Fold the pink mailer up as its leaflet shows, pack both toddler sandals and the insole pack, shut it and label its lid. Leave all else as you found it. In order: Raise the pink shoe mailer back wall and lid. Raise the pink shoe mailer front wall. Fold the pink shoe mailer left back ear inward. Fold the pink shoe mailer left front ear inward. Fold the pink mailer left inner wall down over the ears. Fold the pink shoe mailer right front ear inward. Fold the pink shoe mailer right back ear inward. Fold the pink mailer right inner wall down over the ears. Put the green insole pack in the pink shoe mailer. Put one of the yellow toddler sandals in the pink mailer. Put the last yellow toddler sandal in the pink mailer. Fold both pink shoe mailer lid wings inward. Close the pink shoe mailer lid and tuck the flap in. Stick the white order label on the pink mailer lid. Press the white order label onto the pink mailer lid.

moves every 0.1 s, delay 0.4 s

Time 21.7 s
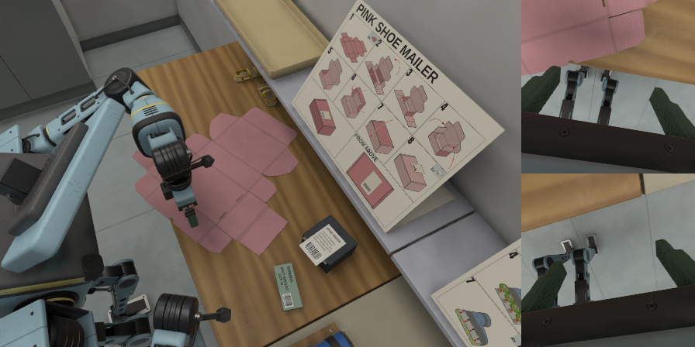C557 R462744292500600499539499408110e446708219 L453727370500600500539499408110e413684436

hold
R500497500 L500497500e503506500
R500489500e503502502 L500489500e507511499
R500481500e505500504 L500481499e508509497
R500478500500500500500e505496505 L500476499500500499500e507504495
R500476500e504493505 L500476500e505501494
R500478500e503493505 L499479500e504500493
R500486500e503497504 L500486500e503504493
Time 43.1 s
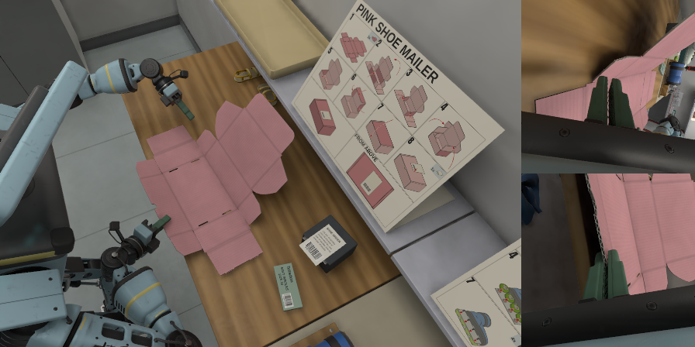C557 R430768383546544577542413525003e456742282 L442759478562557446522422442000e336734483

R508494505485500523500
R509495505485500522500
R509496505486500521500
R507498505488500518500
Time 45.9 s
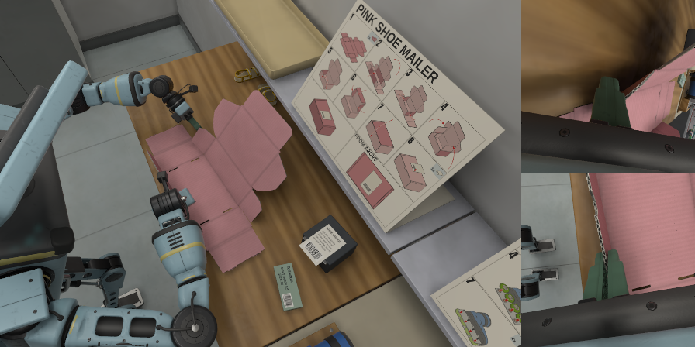C557 R439761388491589545583482552003e466719290 L449766466562564454526428435000e339736481

L515498472496502499500
L521503476497501499500
L525509482498501499500
L522512487498501499500
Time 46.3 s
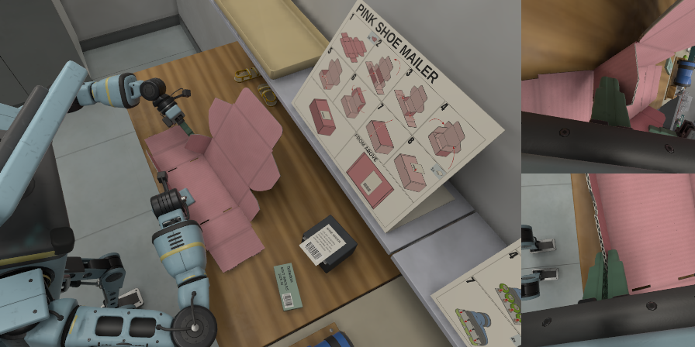C557 R438761388490589545583482553003e466719290 L445761454561559448524423441000e335736482

L495512491499500500500e495502500
L466509493501500501500
L452507498501500502500
L452506502501500502500
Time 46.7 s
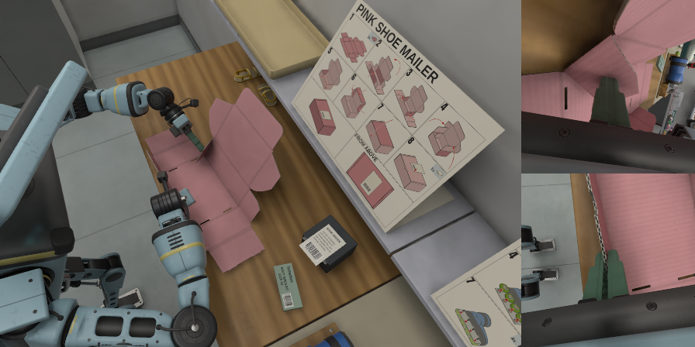C557 R439761388491589545584482552003e466719290 L455762443561556444521420444000e346742477

L458503516
L463501528
L461500529
L457500522
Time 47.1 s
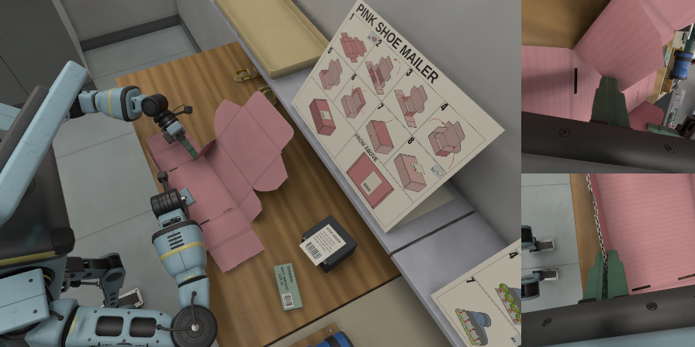C557 R439761388491589545584482552003e466719290 L444766440560557444523421444000e334740480

L455500512
L455500502
L458500489
L466502476
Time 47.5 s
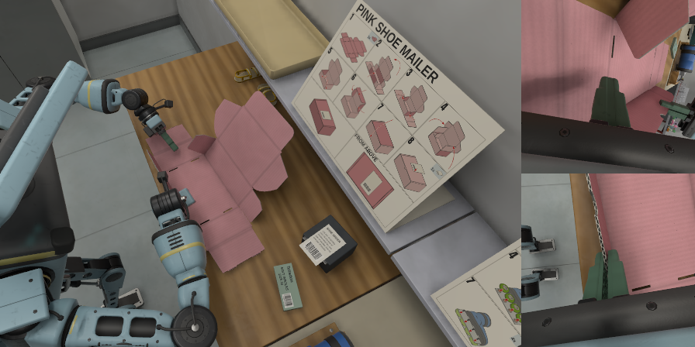C557 R439761388491589545584482552003e466719290 L423767451560558445523421443000e311726483

L487507467499500498500
L508509466498499496500
L522503485
L528496506499501500500e513535499
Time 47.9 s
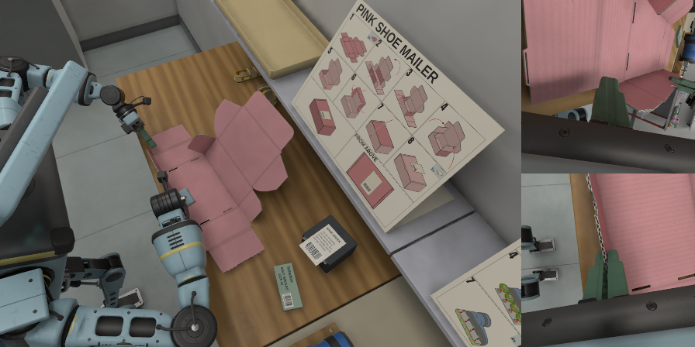C557 R439761388491589545584482552003e466719290 L404767449560558445523421443000e300704484

L531494512499501501500
L530494507499501502500
L519496503
L507498502
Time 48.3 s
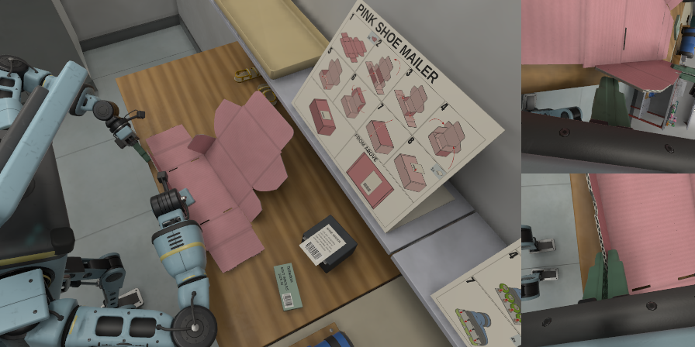C557 R439761388491589545583482552003e466719290 L407769439562555444521420444000e301714483

hold
hold
L514498495499500501500
L527496488499501502500
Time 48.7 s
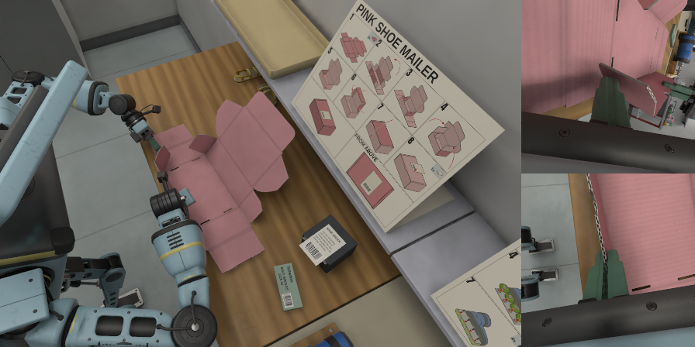C557 R439761388492589545584482551003e466719290 L418767442560555442522419445000e309726483

L528497480499501501500
L522499475499501501500
L512501469
L504503467
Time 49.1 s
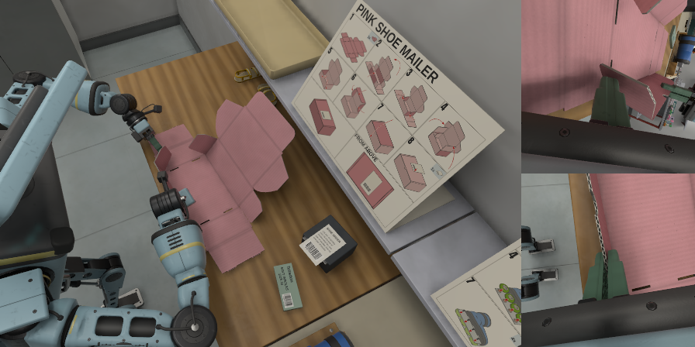C557 R439761388492589545584482551003e466719290 L422766441559555442522419446000e315731482

L494505467
L488505471
L491503482
L499501498
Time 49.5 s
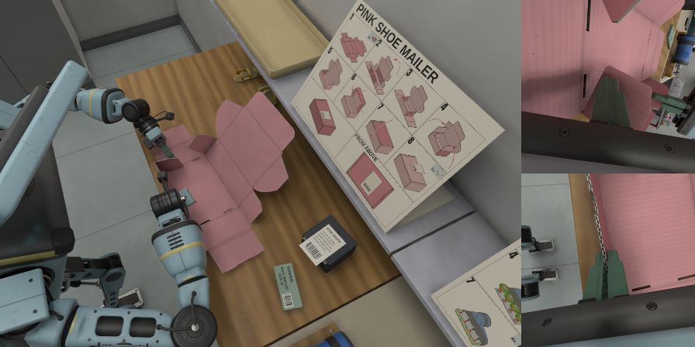C557 R439761388491589545584482552003e466719290 L430766432558556441523419446000e323737481

L509499522503499500500
L515496543506498500500
L502492550
L484491550
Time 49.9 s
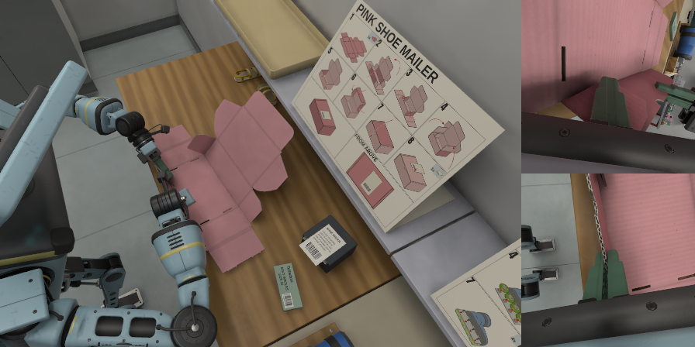C557 R438761388491589545583482552003e466719290 L427768420558556441523419446000e323739480

L478492551
L479495552e476473506
L481497552
R500500499 L482499552
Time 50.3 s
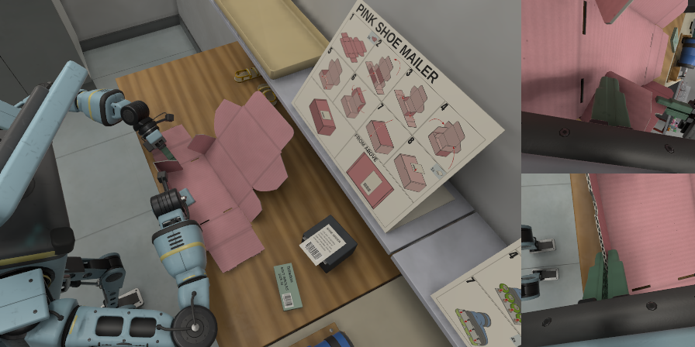C557 R439761388491589545583482552003e466719290 L429765437559559445524422442000e319732482

R501498498502500502500 L479501549501499500500
R502497497505500504500 L474506546501499499500
R502496496506501505500 L474516538501499498500
R503495496506501505500 L479525527501499498500
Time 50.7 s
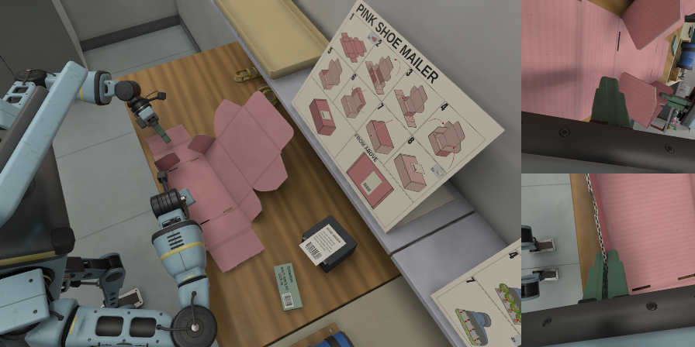C557 R439761388491589545584482552003e466719290 L420763458559559445524422442000e311724484

R503495496507500505500 L494518503
R503496496507500505500 L510507481
L518502470501500500500
L518498471
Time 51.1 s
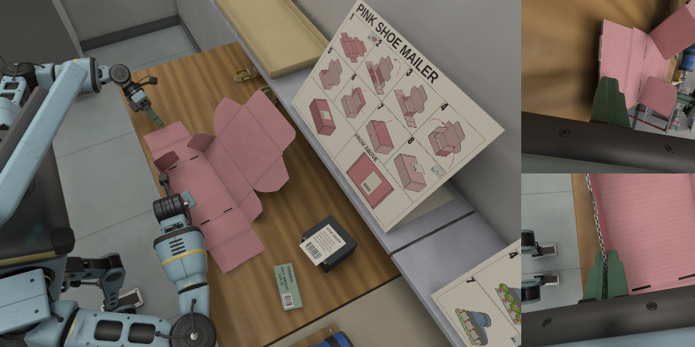C557 R439760387488586550584482551003e465721285 L410766477561558446523422442000e305718484

R498503502498501500500 L514486479
R497504504496500498500 L509473487
R497504504494500497500 L508467489
R497504504494500497500 L509467486500500500510
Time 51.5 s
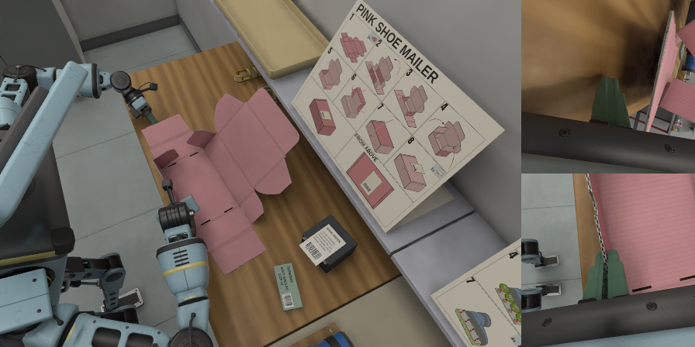C557 R440758385484581556585482550003e464722279 L413771471562558447523422441000e306722483

R497506504494500497500 L510469484501500501506
R498506504494500497500 L510470483502500503509e510497503
R498503502495500498500 L512472482503500504500e515499504
L513475480505500504514e520503504
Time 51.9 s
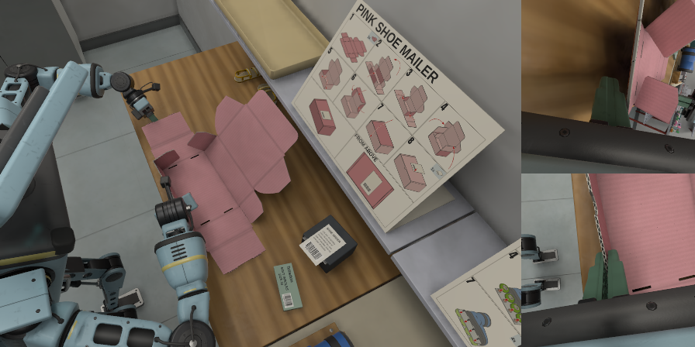C557 R439760387488585551584482551003e465721285 L417760465562558447523422441000e307719484

L515479477506500505500
R501501500498500501500 L516481475506500505509
R503501502495500506500 L517486474506499505500
R506500503492500511500e501494510 L517490475505499505500
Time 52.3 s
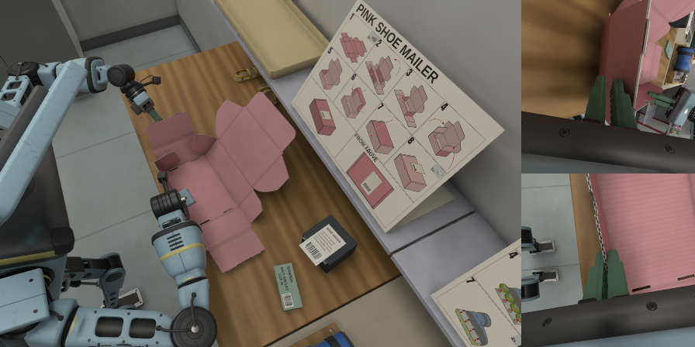C557 R439761388491589546584482551003e465720289 L421748458559562449526425439008e312718486

R507499504491500512500 L511494485503500503500
R507499505492500512500 L503498495
R503499503495500507500
R500499502498500502500
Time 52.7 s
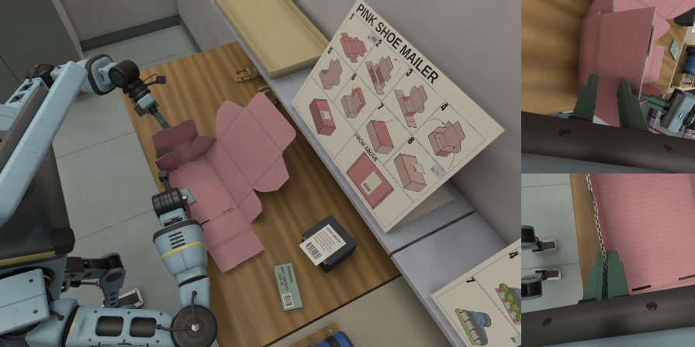C557 R439761388488589543584487552003e466720291 L428740447555571456532434432025e325723487

R500500500
hold
hold
hold
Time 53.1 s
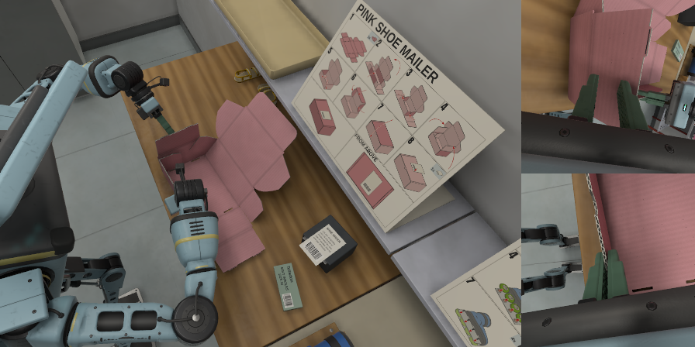C557 R442761390473590534585505553003e466718295 L431739443553574458534437431025e332724486

L507509499494501498518
L514517498487502496536
L517521499485502495500
L517519500486501494532
L517519500486501494500
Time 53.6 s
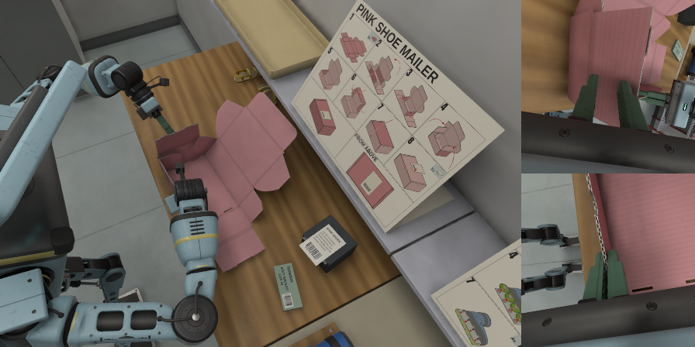C557 R442761390473590534585505553003e466718295 L431739443553574458534436431025e331724486

L518518501488502493510
L520515506497504490500
L522511511505505486506
L523510512508506484500
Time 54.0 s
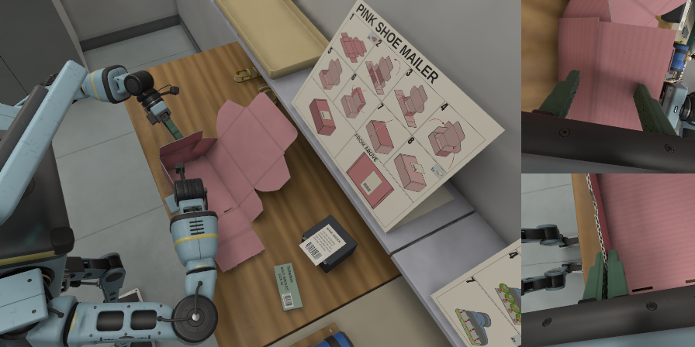C557 R442760390474590534585505552003e466718295 L438748443557557441525420446078e332734482

L523510513509506482515
L522510511508508478500
L521509508505510475505
L519508501497509476500
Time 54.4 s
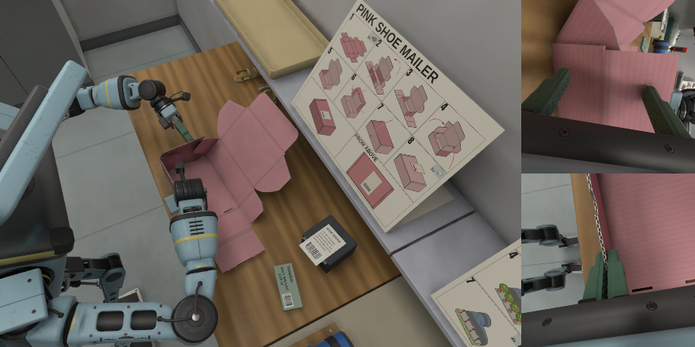C557 R442761390474590534585505552003e466718295 L445753446560546435510415449091e336740479

L515504493491508479490
L504500487496505487500
L494496485504501493489
L487494485508495495500
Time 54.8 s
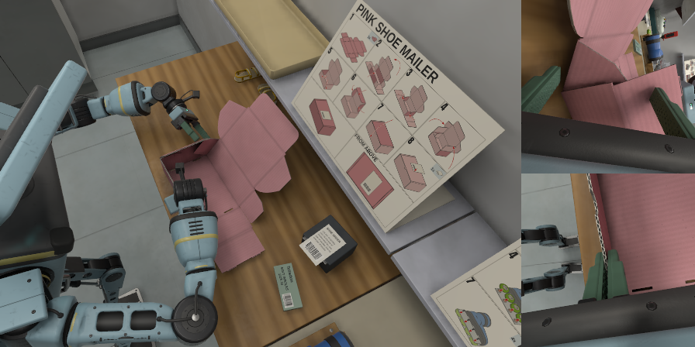C557 R442760390474590534585505552003e466718295 L454756451565531430475422442110e344749473

L484495483509491494500e464505505
L485499483511490492500
L488503485514492491500
L492507488520497493500
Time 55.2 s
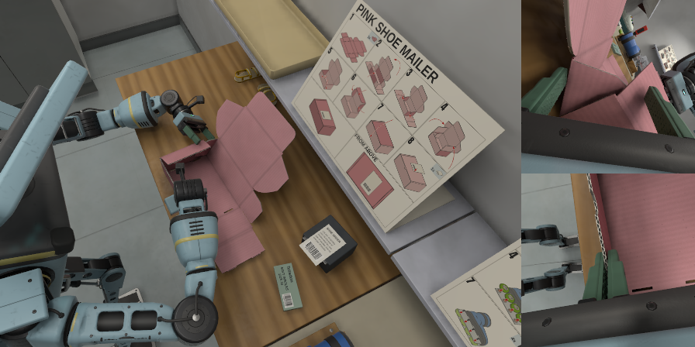C557 R442761390474590534585505552003e466718295 L457756447564512424454427450095e348756466

L495510491527501497500
L495510496528501502500
L494508500525498506506
L491506503520491511500
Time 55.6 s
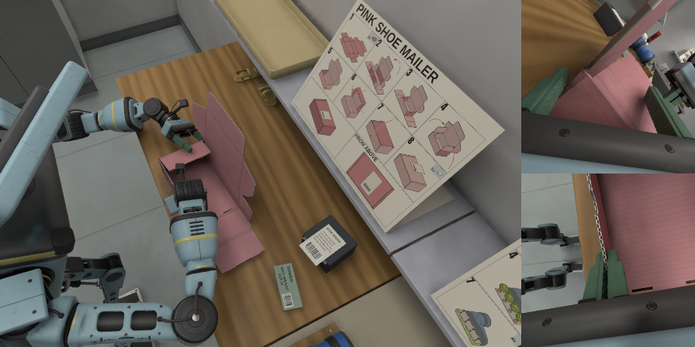C557 R441761389473591533585506553003e466719295 L451755441575516436455442432095e334758467

L488504503515485514485
L487502499511485518500
L486502495508486524475
R501500501 L489501494506486527500
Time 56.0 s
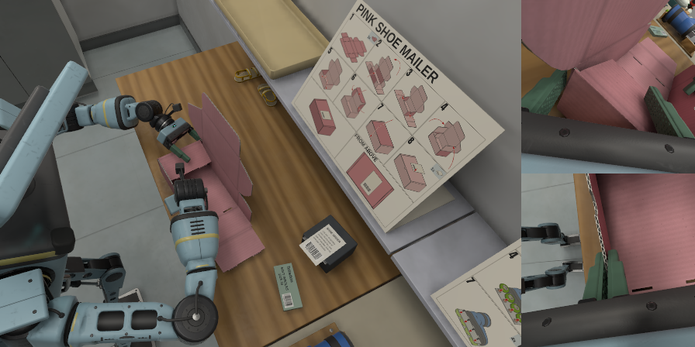C557 R441761390473590533584506553003e466719295 L449759439576539448456471415101e331750473

R501502501501501499500 L493501494505485528488
R501503500501501498500 L495500496505485528500
R500502500501501498500 L496499495504485527490
R500502500501501498500 L496503496505483522492
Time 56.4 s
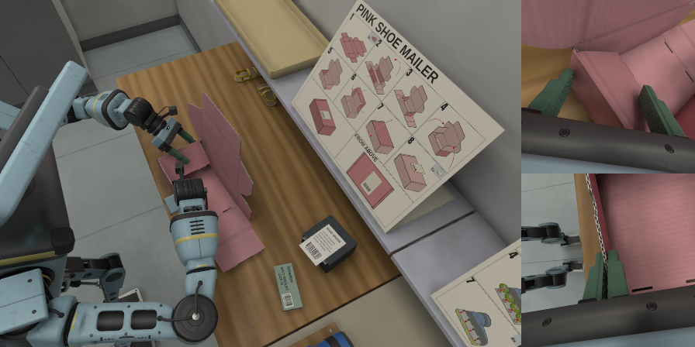C557 R441761389473590533584506554003e466719295 L443760439570567474484479404076e335744477

R500503500 L497508495506481514497e530495489
R499502500501501499500 L498516498508477504500e515501491
L499522500510475496481
L499518503508483494500
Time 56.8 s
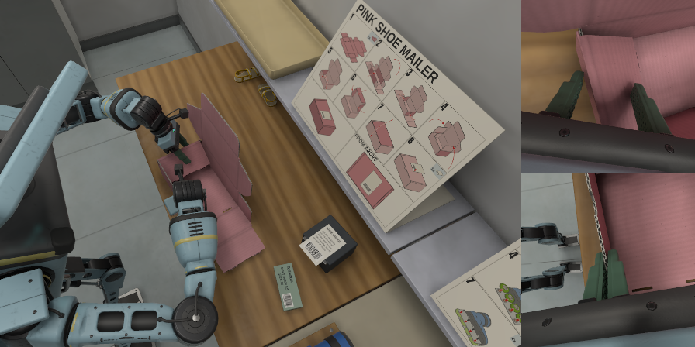C557 R441762389475590534585504553003e466719295 L441760438540591493516486402056e356741474

L499512503503494497472
L498509505500500499500
L498509505500501499490
L498510505501500500490
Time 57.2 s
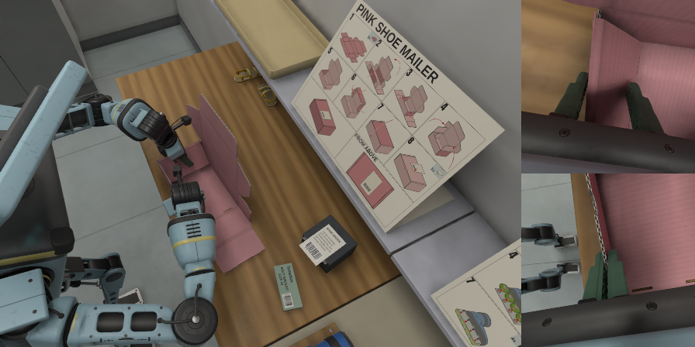C557 R441763389476591535585502553003e466719294 L440765438531594517550500413040e365741470

L498511506502500501490
L498511506502500501490
L498511505501500502491
L499511504501500502492
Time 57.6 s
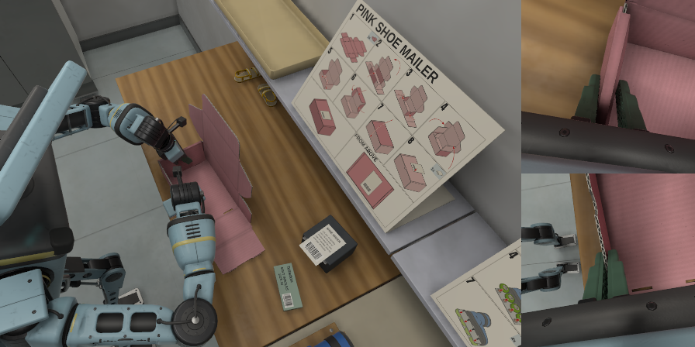C557 R441763389477591535585501552003e466719294 L439767439535591521554499416021e361743471

L499511503501500502493
L500510502501500502494
L500510501500499502495
L500509501500499501495
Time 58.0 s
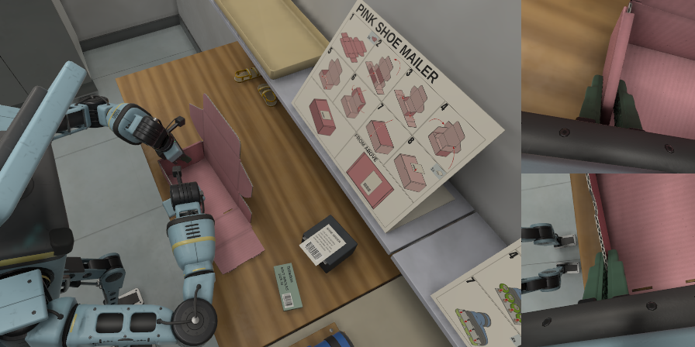C557 R441763389477591535585501552003e466719294 L439767440536591521554498416012e360743471

hold
L500510501500500501505
L500513501
L500517501
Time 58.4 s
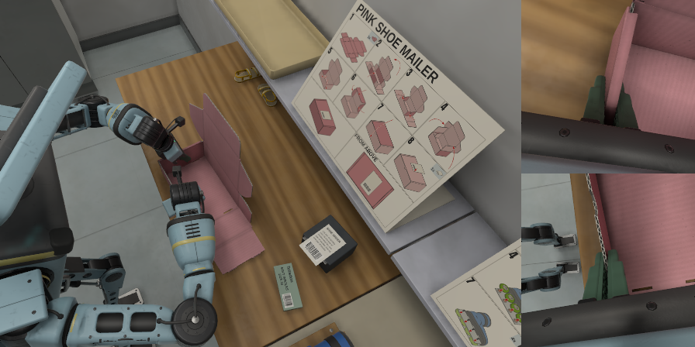C557 R441762389477591535585501552003e466719294 L438768441535591522554500416009e360743471

L500520501500499501505
L500522501
L500521501
L500521501
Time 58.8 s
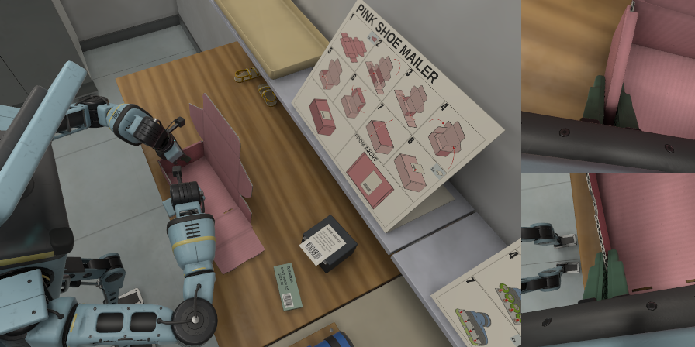C557 R441762389477591535585501553003e466719294 L438769441535591522553500415010e360743471

L500521501
hold
hold
hold
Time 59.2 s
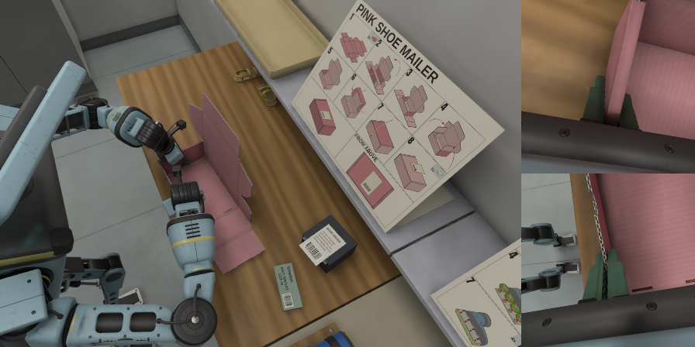C557 R441762389477591535585501553003e466719294 L438772441535591522554500416010e359744471

hold
hold
hold
R500500502500500501515 L501509502501500499504
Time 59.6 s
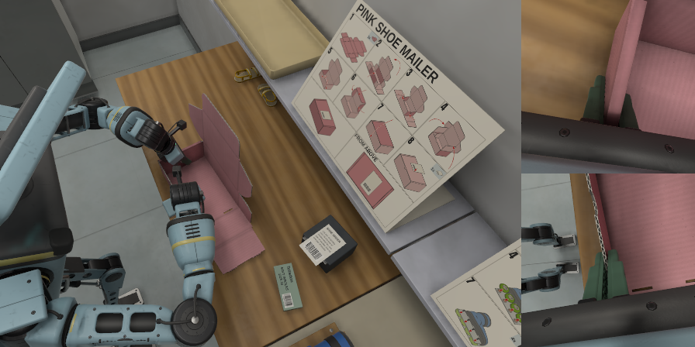C557 R441762389477591535585501553003e466719294 L438772440534592521554500416009e359744471

R501497501 L501501502
R506482492500501502500 L501498502
R510468482501505505494
R511473474501516513500
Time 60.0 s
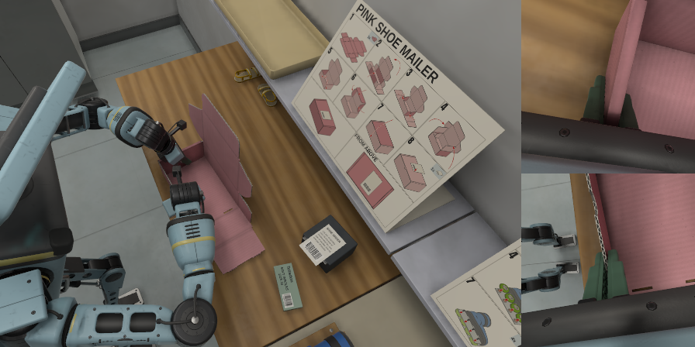C557 R441762389477591535585501552005e466719294 L438772440534592521554500416009e359745471

R511487470502526522496e494503452 L501500499500500500500
R512495469502531526500
R513498469502532526500
R510508470503532526500
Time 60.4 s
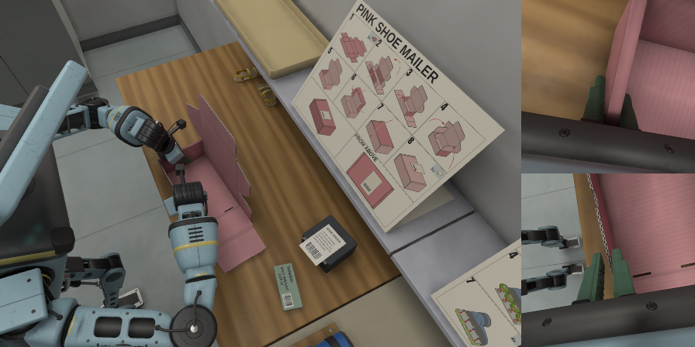C557 R444753384474589538588506547012e466716290 L438771441535591522554500416009e359744471

R509518471503531526497
R509522471502531526500
R509524474502531526500e473502457
R508532486503530525500
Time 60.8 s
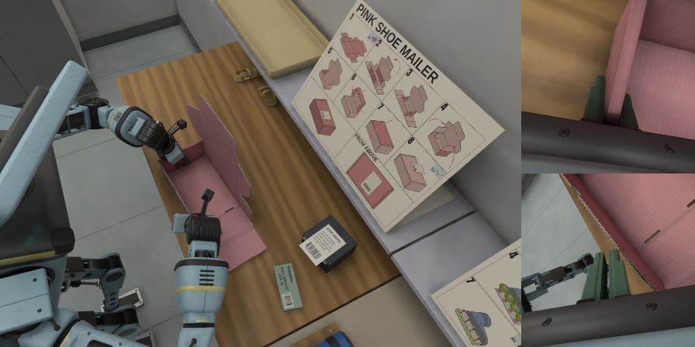C557 R449751371465575556592540504005e462719267 L439771441534591522554500416009e359744471

R509538499502527522500
R516526510501516514500
R524507517500505505500
R524499522499500502500
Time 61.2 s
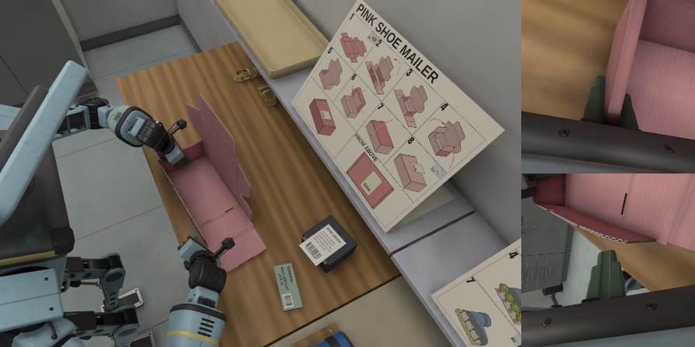C557 R453763359471558576556575465000e448724244 L439771441534591522554500416009e359744471

R521499525498499501500
R514499529498499501500
R506499532499499502500e515503531
R497499532499499502500
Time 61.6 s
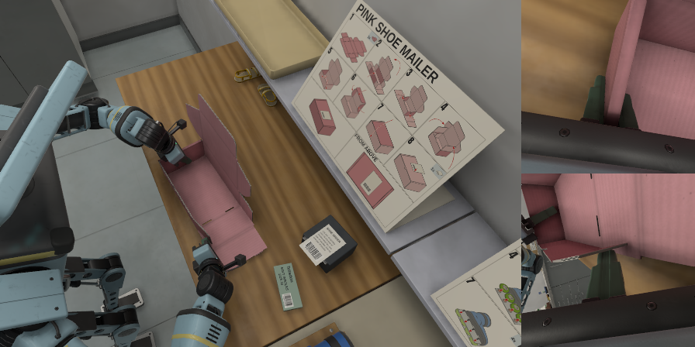C557 R461770364475554580540581458000e448728247 L439771441534591522554500416009e359744471

R490499530
R481500526
R474500520500500500500
R470500513
